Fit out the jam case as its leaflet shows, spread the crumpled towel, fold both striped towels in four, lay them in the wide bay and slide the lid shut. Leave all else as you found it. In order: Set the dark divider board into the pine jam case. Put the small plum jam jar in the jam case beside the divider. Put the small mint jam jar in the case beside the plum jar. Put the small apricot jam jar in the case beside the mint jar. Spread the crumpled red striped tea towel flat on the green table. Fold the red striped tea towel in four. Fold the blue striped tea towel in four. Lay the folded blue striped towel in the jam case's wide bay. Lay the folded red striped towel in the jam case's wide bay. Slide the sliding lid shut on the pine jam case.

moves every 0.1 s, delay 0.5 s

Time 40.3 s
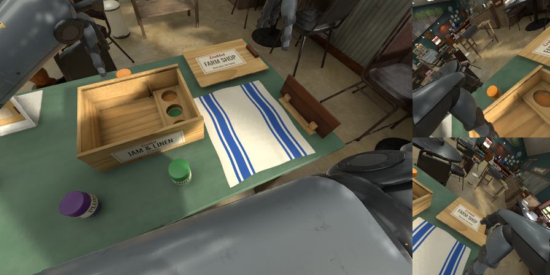C560 R543559365500600501469499595096t517487622i529606624m506607625r482607621e608511274 L426568351500600500532500405096t517513622i529394623m506393625r482393621e383560263 E482559

hold
R500498500 L500498500
R500494500e500494500 L500494500e500494500
R500488500e500487500 L500488500e500488500
R500483499e500481500 L500482500e500482499
R500478499e500479500 L500478499e500479500
R500473500e500479500 L500474499e500476501
R500474500e500480500 L500474500e500477501
R500478500e500480500 L500477500e501479501
R500479500e500480500 L500479500e500480500
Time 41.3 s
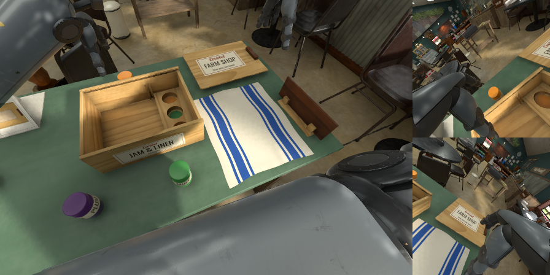C560 R543558365500600501469499595096t517487622i529606624m506607625r482607621e608512274 L426568351500600500532500405096t517513622i529394623m506393625r482393621e383561263 E482559

R500481500e500480500 L500481500e500480500
R500482500e500480500 L500482500e500481499
R500481500e500480500 L500481500e500481500
R500480500e500480500 L500481500e500480500
R500480500e500480500 L500480500e500480500
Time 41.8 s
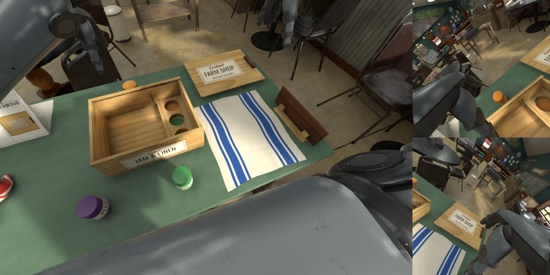C560 R543557365500600501469499595096t517487622i529606624m506607625r482607621e608512274 L426566351500600500532500405096t517513622i529394623m506393625r482393621e383560264 E482559

R500479499e500480500 L500479500e500480500
R500479499e500480500 L500479500e500480500
R500480500e500480500 L500480499e500480500
R500480500e500480500 L500480499e500480500
R500481500e500480500 L500481500e500480500
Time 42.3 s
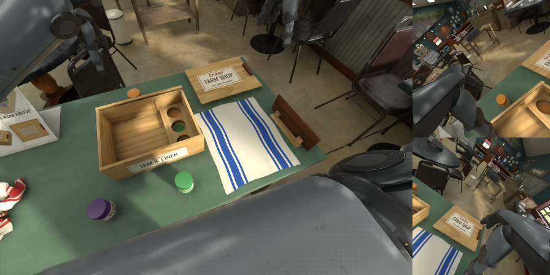C560 R543557365500600501469499595096t517487622i529606624m506607625r482607621e608512274 L426566351500600500532500405096t517513622i529394623m506393625r482393621e383560263 E482559

R499480500e500480500 L500480500e500480500
R500481500e500480500 L500480500e500480500
R500483500e500480500 L500483500e500481499
R500489500e500482500 L500490500e499486498
L500496500
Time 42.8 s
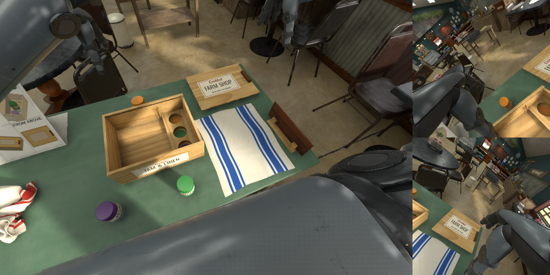C560 R543557365500600501469499595096t517487622i529606624m506607625r482607621e608512274 L426566351500600500532500405096t517513622i529394623m506393625r482393621e383561263 E482559

hold
R500500500
hold
hold
L500499499 E501500
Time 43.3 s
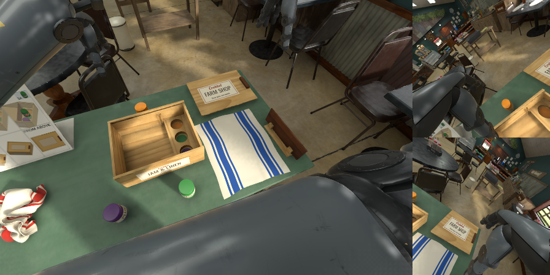C560 R543559366500600501469499595096t517487622i529606623m506607625r482607621e608512274 L426568351500600500532500405096t517513622i529394623m506393625r482393621e383561263 E482559

E516499
E544498
E574496
E590496
E586496
E560497
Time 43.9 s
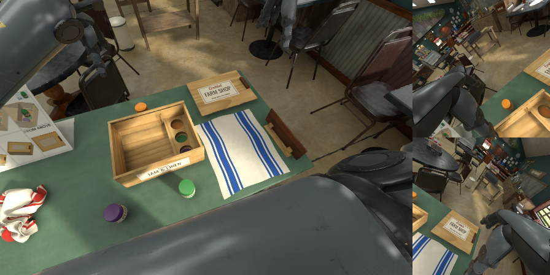C560 R543559365500600501469499595096t517487622i529606623m506607625r482607621e608511274 L426568351500600500532500405096t517513622i529394623m506393625r482393621e383560263 E482559

hold
hold
hold
hold
hold
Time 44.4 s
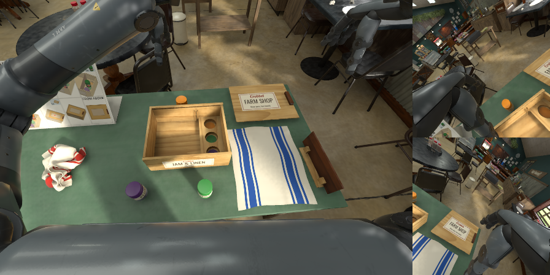C559 R586559342500600501503499600096t517487622i529606623m506607625r482607621e615512234 L471568368500600500498500400096t517513622i529394623m506393625r482393621e401560299 E501558

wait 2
B492500500
B478500500
B464500500
B457500500
B459500499
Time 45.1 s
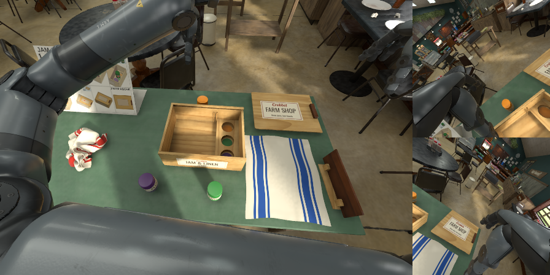C559 R598559331500600501514499599096t517487622i529606623m506607625r482607621e615512221 L486568370500600500487500401096t517513622i529394623m506393625r482393621e409561310 E508558

B472500499
B489500500
hold
hold
hold
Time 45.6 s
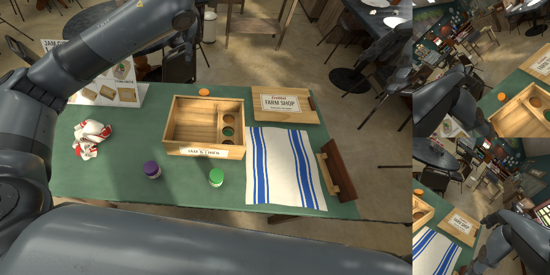C559 R598559331500600501514499599096t517487622i529606623m506607625r482607621e615512223 L486568370500600500487500401096t517513622i529394623m506393625r482393621e409561313 E508558

hold
hold
hold
hold
hold
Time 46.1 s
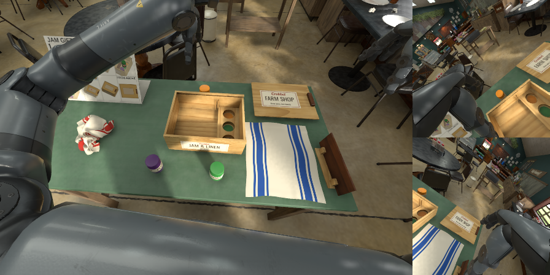C559 R597560331500600500514500599096t517487622i529606623m506607625r482607621e615511218 L486569369500600499487499401096t517513622i529394623m506393625r482393621e409560307 E508558

hold
hold
Rr500497501
Rr502477499
Rr505443481
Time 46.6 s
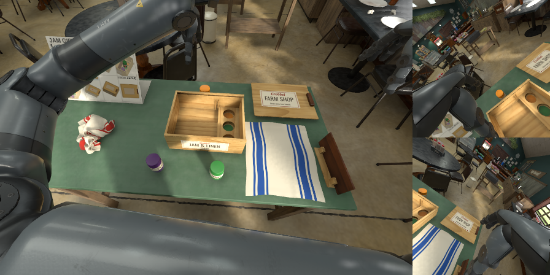C559 R598559331500600501514499599096t517487622i529606623m506607625r482607621e615512221 L486568370500600500487500401096t517513622i529394623m506393625r482393621e409561310 E508558

Rr505439456
Rr503459450
hold
hold
Rr500500494
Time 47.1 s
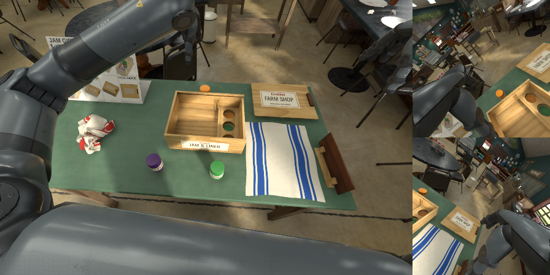C559 R598559331500600501514499599096t517487622i529606623m506607625r483593622e615512221 L486568370500600500487500401096t517513622i529394623m506393625r482393621e409561310 E508558

hold
R498500502501500501500
R494500504502500504500
R489500507503500507500
R485499511505500511500e503505504
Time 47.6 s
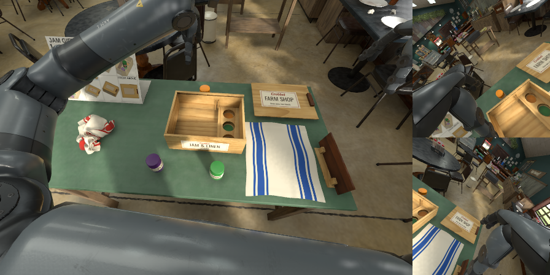C559 R598559331500600501514499599096t517487622i529606623m506607625r487540570e615512221 L486568370500600500487500401096t517513622i529394623m506393625r482393621e409561310 E508558

R481498514507501515500e503505504
R477496517509502518500e505508505
R474493520510503522500e507512506
R474489522511505526500e508515507
R477484524512507530500e509517507
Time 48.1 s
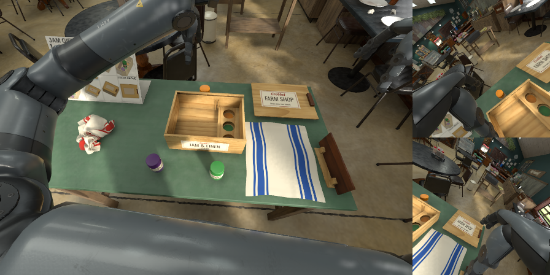C559 R594559334493600504514497599096t517487622i529606623m506607625r487540567e616513222 L486568370500600500487500401096t517513622i529394623m506393625r482393621e409561310 E508558

R481480526512509533500
R489477527512512536500e508520508
R499475528512515539500e508524506
R513475527512518542500
R528478526511522544500
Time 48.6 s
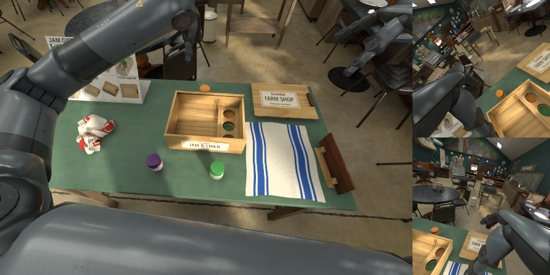C559 R580555344456587522523487596096t517487622i529606623m506607625r487540567e619519224 L486568370500600500487500401096t517513622i529394623m506393625r482393621e409561310 E508558

R544486524508526546500
R559497519506529547500e505531502
R572514513504533548500e504537500
R582534504501537548500e503539498
R587554493498539547500e500539495
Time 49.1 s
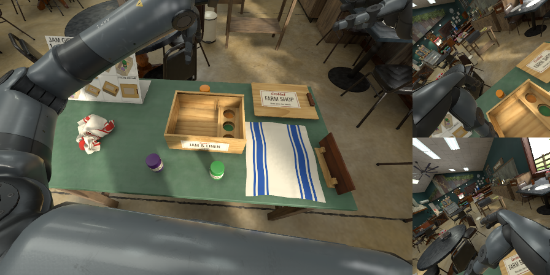C559 R579540360422532553555495583096t517487622i529606623m506607625r487540567e624531228 L486568370500600500487500401096t517513622i529394623m506393625r482393621e409561310 E508558

R586575479495542546500e498537494
R578594464491544544500e496536492
R565604450485544540500e495532492
R550599445479540534500e496521496
R538577451480534531500
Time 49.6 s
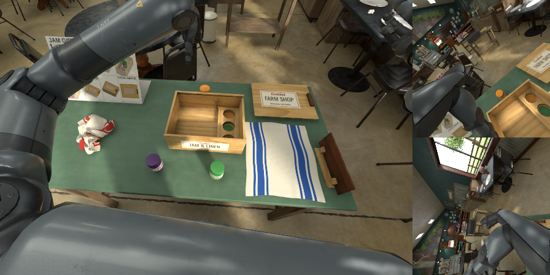C559 R616544368467472590574551543096t517487622i529606623m506607625r487540567e626549228 L486568370500600500487500401096t517513622i529394623m506393625r482393621e409561310 E508558

R530554460487532532500
R522539466493532533500e500503509
R512531470496532534500e500501509
R501527473496531534500e500501511
R490523477495528533500e500501512
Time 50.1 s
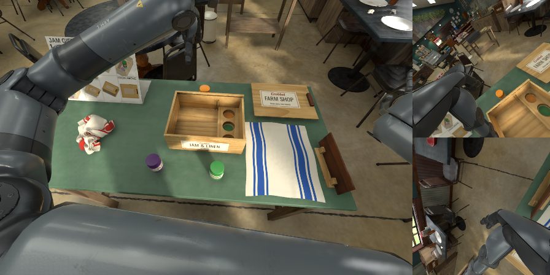C559 R655595346552502586528594481096t517487622i529606623m506607625r487540567e624565224 L486568370500600500487500401096t517513622i529394623m506393625r482393621e409561310 E508558

R482519480494525532500e499503510
R477514483494522530500e499503509
R472509487494519529500e499502508
R470503490494516528500e499503508
R470498492494513526500e499502507
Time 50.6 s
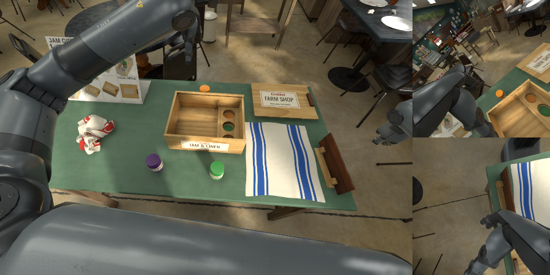C559 R662616328573551545455586475096t517487622i529606623m506607625r487540567e624567228 L486568370500600500487500401096t517513622i529394623m506393625r482393621e409561310 E508558

R471494495495511524500e499502506
R473492496495509522500e499502506
R476491497495507519500e500500507
R479489498496505516500
R482490499497503514500
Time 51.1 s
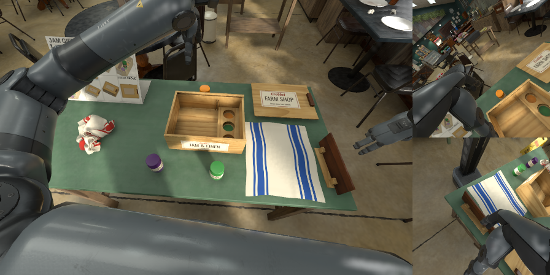C559 R647623319545588515412546492096t517487622i529606623m506607625r487540567e624569233 L486568370500600500487500401096t517513622i529394623m506393625r482393621e409561310 E508558

R486491499497502512500
R490492499498502509500
R493495500499502506500
R496498499
hold
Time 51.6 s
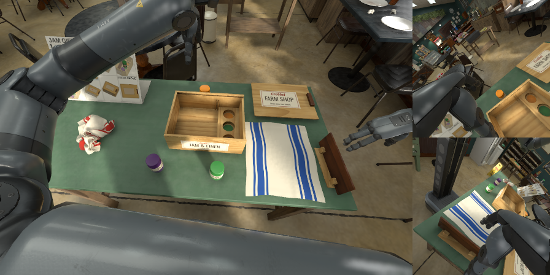C559 R633619317512599503401512502096t517487622i529606623m506607625r487540567e623569235 L486568370500600500487500401096t517513622i529394623m506393625r482393621e409561310 E508558

hold
hold
R500512500t500504501i500497501m500496500 L490505496500503500500
R500524500t500509502i499491501m500490500e498507502 L478511492500507500500
R499530500t500511501i499489501m500488500e498507503 L463518487500511500500
